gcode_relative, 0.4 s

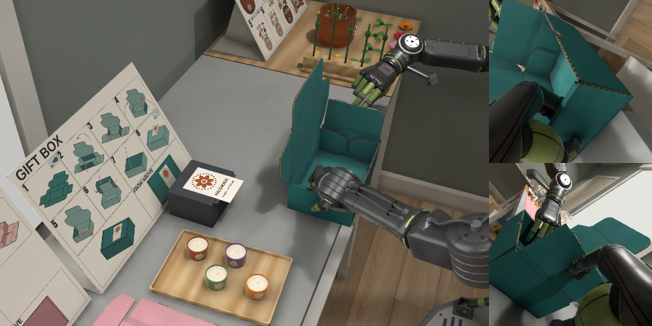R 548 -114 103, 41 51 -76, 3 82 57, 62, tips 15 12 126, 23 89 129, 6 90 125, -10 40 59, -21 40 53. L 560 178 35, 43 -8 -90, 5 100 -6, 4, tips 14 -37 123, 23 -55 124, 5 -55 124, -10 -43 55, -22 -41 51. Base. Camera 364 1099 948, 29 -70 -65, -92 -39 1

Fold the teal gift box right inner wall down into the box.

T1 G91 G1 X5.0 Y47.6 Z-6.0 A3.3 B-0.4 C-0.2 S75.7
T1 M100 (thumb) 0.0 -8.7 -1.4
T1 M100 (index) 0.5 3.3 -1.4
T1 M100 (middle) 0.0 0.6 0.0
T1 M100 (ring) 0.1 0.0 7.4
T1 M100 (little) -0.3 -0.8 6.1
T2 G91 G1 X0.0 Y0.0 Z0.0 A0.0 B0.0 C0.0 S0.0
